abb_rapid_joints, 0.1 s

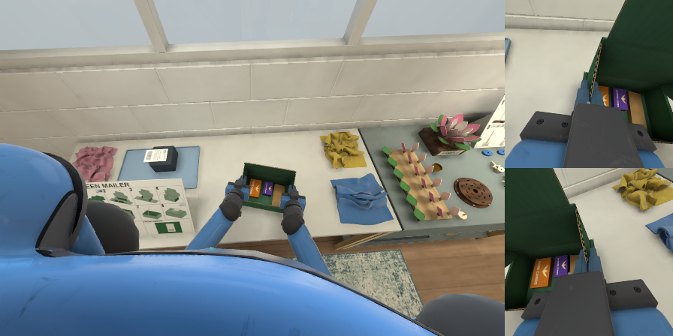R joints -32 -16 100 -43 -38 53, 478 -73 135, 84 4 -53, 5 -100 1, 6. L joints -19 -21 103 -34 -31 41, 473 149 136, 85 2 -53, 2 -100 -1, 6. Torso joints 781. Base. Head 13 60. Camera 95 15 930, 49 12 -87, 23 -97 0
T_ROB_R: MoveAbsJ [-32.5,-15.7,99.5,-43.0,-38.1,52.8], vmax, fine, tool0;
T_ROB_R: g_MoveTo 6.3;
T_ROB_L: MoveAbsJ [-19.0,-20.8,103.4,-34.3,-31.2,40.9], vmax, fine, tool0;
T_ROB_L: g_MoveTo 6.3;
Set_torso [780.8];
Set_base [0.0,0.0,0.0];
Set_head [13.5,59.9];

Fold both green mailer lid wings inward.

T_ROB_R: MoveAbsJ [-37.7,-15.0,94.1,-60.7,-39.9,75.7], vmax, fine, tool0;
T_ROB_R: g_MoveTo 0.1;
T_ROB_L: MoveAbsJ [-25.0,-20.6,98.2,-57.8,-31.4,70.1], vmax, fine, tool0;
T_ROB_L: g_MoveTo 0.0;
Set_base [0.1,-0.1,0.0];
Set_head [13.3,59.9];
